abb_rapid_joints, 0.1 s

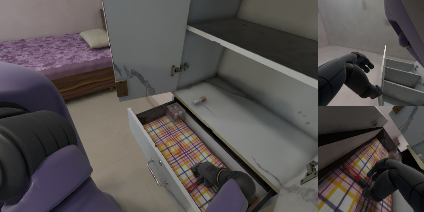R joints -29 44 43 85 88 -75 -86, 251 -603 34, 8 -10 -99, 71 70 -1, 30, tips 17 18 106, 26 64 106, 7 64 106. L joints 11 6 -45 47 2 97 58, 309 32 68, 12 -91 40, -40 -41 -82, 50, tips 17 -7 106, 26 -73 107, 7 -73 107. Torso joints 395. Camera -24 -461 639, 72 13 -68, 23 -97 5
T_ROB_R: MoveAbsJ [-28.7,44.2,43.2,84.8,88.1,-75.0,-86.3], vmax, fine, tool0;
T_ROB_R: g_MoveTo 29.8;
T_ROB_R: Set_thumb [16.8,18.1,105.5];
T_ROB_R: Set_index [26.3,63.6,106.2];
T_ROB_R: Set_middle [7.2,63.6,106.2];
T_ROB_L: MoveAbsJ [10.6,5.7,-45.4,47.0,1.6,97.2,58.3], vmax, fine, tool0;
T_ROB_L: g_MoveTo 49.7;
T_ROB_L: Set_thumb [17.3,-7.4,105.6];
T_ROB_L: Set_index [26.3,-72.7,106.8];
T_ROB_L: Set_middle [7.2,-72.7,106.8];
Set_torso [394.7];

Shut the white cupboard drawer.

T_ROB_R: MoveAbsJ [-29.6,44.6,44.6,86.5,88.4,-75.9,-84.8], vmax, fine, tool0;
T_ROB_R: g_MoveTo 28.2;
T_ROB_R: Set_thumb [16.6,18.3,105.5];
T_ROB_R: Set_index [26.3,62.2,106.2];
T_ROB_R: Set_middle [7.2,62.0,106.2];
T_ROB_L: g_MoveTo 49.9;
T_ROB_L: Set_thumb [17.3,-7.4,105.7];
T_ROB_L: Set_index [26.3,-73.2,106.9];
T_ROB_L: Set_middle [7.2,-72.2,106.9];
